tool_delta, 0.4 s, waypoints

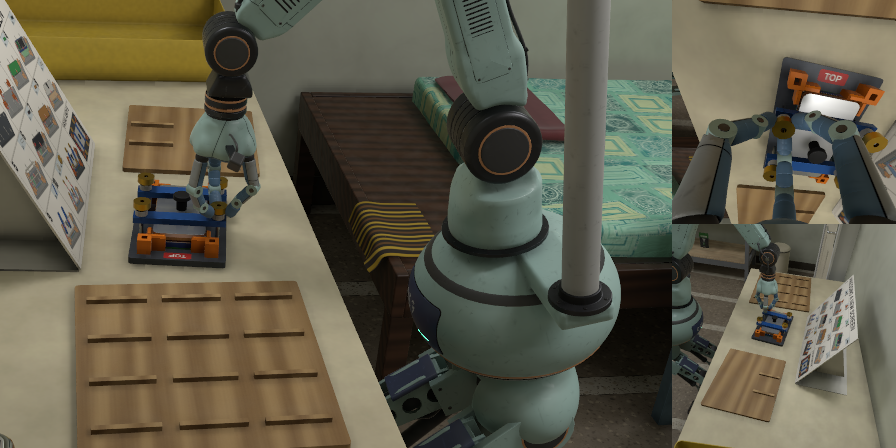R -92 768 1455, 0 100 0, -97 0 24, 20, tips 0 -18 146, 15 10 146, -15 10 147. Base. Camera 837, 5 47 88, 99 -11 0

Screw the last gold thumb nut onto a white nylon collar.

R500499500500501609485t500508496i493493496m510490494 B500500500
